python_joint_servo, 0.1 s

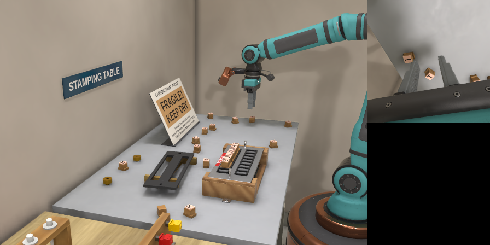R joints 33 -13 121 1 72 -10, 439 -242 94, 1 2 -100, 40 92 2, 37. Camera 715 1428 527, 1 -96 -29, -100 -1 -1
arm.servo_j([0.579, -0.220, 2.115, 0.022, 1.250, -0.174])
arm.gripper.move(0.037)

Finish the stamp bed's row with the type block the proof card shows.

arm.servo_j([0.681, -0.180, 2.122, 0.009, 1.199, -0.205])
